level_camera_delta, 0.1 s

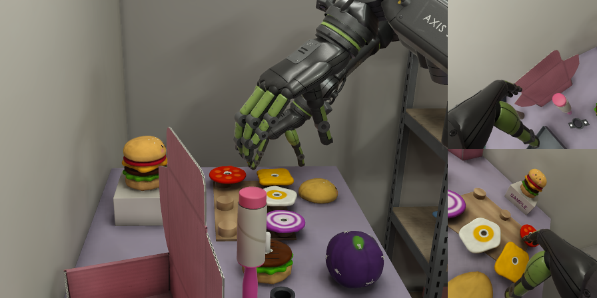R 134 541 1274, 0 100 0, -99 0 -11, 96, tips 15 -16 121, 21 105 124, 4 110 124, -13 111 120, -28 107 100. L 83 260 692, 0 100 0, 97 0 26, 96, tips 15 12 123, 21 -106 124, 4 -106 125, -13 -107 122, -28 -104 102. Base. Camera 611, 0 37 93, 100 -1 0

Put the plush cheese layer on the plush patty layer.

R498518501t500506502i500496502m500498501r500494502l500496503 L500500500 B500500500
